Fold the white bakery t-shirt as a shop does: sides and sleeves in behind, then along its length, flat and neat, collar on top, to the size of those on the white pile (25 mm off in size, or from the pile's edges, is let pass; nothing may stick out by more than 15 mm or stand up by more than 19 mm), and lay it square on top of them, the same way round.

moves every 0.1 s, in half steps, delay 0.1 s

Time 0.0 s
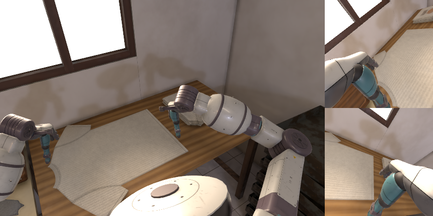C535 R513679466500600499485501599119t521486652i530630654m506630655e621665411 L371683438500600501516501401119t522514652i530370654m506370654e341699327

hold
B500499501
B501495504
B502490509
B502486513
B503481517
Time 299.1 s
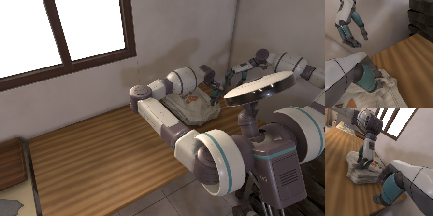C535 R619700595477597497403478509040t521528653i530588655m506588654e730662514 L581715566490599491425486435000t522456654i531436655m506438655e472658492

L503486501
L503486501
L503488501
L501490502
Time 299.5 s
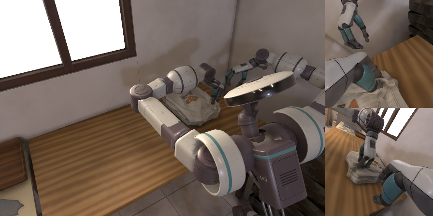C535 R619700595478597497403478509040t521528653i530588655m506588654e730662514 L582712566490599491425486435000t521456654i531436655m504438655e472657493

hold
L500498500
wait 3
Lm502509495
Lm502492500
hold
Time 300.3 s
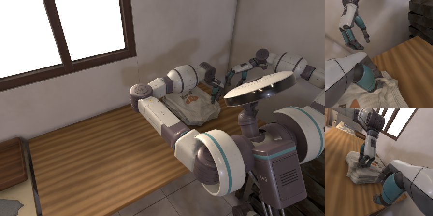C535 R619700595477597497403478509040t521528653i530588655m506588654e730662514 L582711566490599491425486435000t521456654i531436655m505437656e472656493

Lm501492500
Lm500492499
Li497524489m500492499
Lm500492499
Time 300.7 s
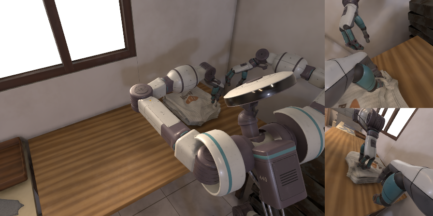C535 R619700595477597497403478509040t521528653i530588655m506588654e730662514 L582711566490599491425486435002t520452653i531436655m506423656e472656493

Lm500492498
Lm500491499
Lm500492499
hold
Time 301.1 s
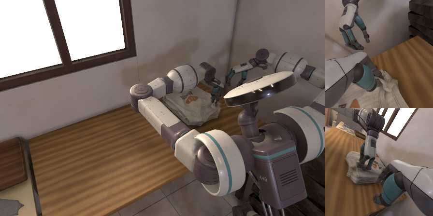C535 R619700595477597497403478509040t521528653i530588655m506588654e730662514 L582711566490599491425486435003t516447652i531435656m506411655e472656493

hold
hold
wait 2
L505500502
L508500505501500497500
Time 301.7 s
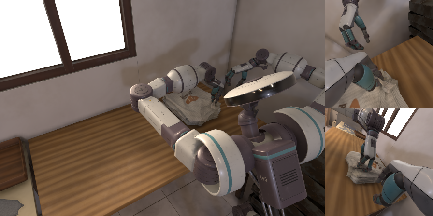C535 R619700595477597497403478509040t521528653i530588655m506588654e730662514 L582711566490599491425486435003t514445651i531436655m506408655e473656493

L511500507
L511500507501500497500
L513500508503500497500
L513502508503500497500
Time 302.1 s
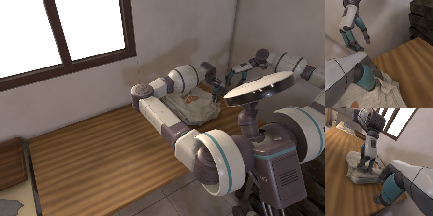C535 R619700595478597497403478509040t521528653i530588655m506588654e730662514 L584711568491599492425488435003t514445651i531436655m506408655e474657494

L511504507503500497500e503498501
L511504507503500497500
L510506505503500497500
L510512503503500497500
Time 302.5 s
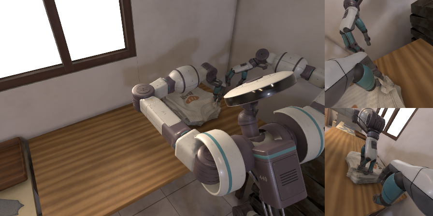C535 R619700595477597497403478509040t521528653i530588655m506588654e730662514 L587712569493600494425491435003t514445651i531436655m506408655e475657495

L508512504503500497500
L506510504503500497500
L503510503503500497500
L503512501503500497500
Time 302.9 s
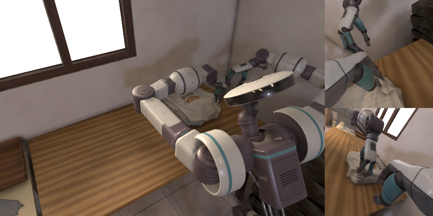C535 R619700595478597497403478509040t521528653i530588655m506588654e730662514 L588714570496600496424494435003t514445651i531436655m506408655e475660495

L503512501
L500510500501500497500
hold
hold
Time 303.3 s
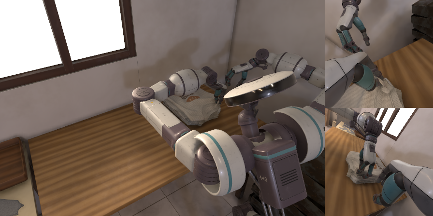C535 R619700595477597497403478509040t521528653i530588655m506588654e730662514 L589717570498600497424497435003t514445650i531436655m506408655e474662495

hold
L501500502t510484493i497518491m499509500
L503500503502500499500t509519503i498484499m500520499
L503498503t512525503i498481498
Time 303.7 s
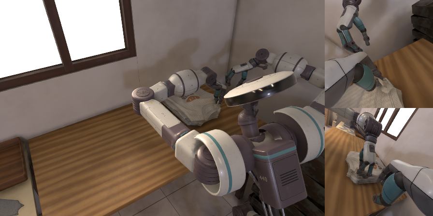C535 R619700595477597497403478509040t521528653i530588655m506588654e730662514 L589717571498600498424497435001t512446650i527434655m506415655e474662494

L503498503503500497500t515532503i502473497m500510499
L505498502t505520501i501481499m500492500
L505498502503500497500t498507500i501492501m500486501
L506496504503500497500t496499500i501501502
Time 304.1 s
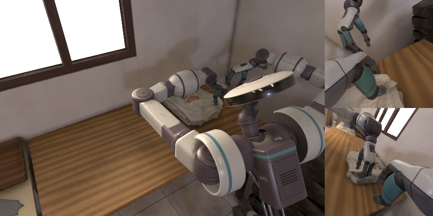C535 R619700595478597497403478509040t521528653i530588655m506588654e730662514 L590716571500600500424500435042t525476653i529408653m506418654e474663494

L506498504502500495500t496497500m500494500
L506498504504500494500
L503498503i500501500
L503498503503500497500t500499500
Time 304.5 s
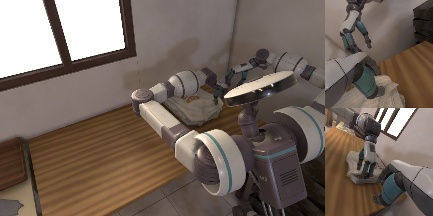C535 R619700595477597497403478509040t521528653i530588655m506588654e730662514 L591716572503600502424504435041t521473653i530411655m506412654e473664494

L505498502503500497500
L505500502
L503498503501500497500
hold
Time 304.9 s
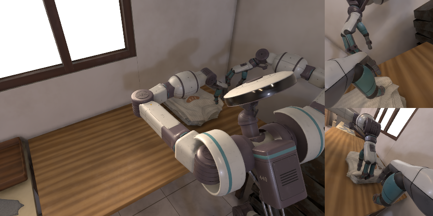C535 R619700595477597497403478509040t521528653i530588655m506588654e730662514 L592715573505600504425506435040t521472653i530411655m506412654e473665494

hold
L499492498500498500500
L499482498501496502500e503480501
L498474501499494503500e505472502
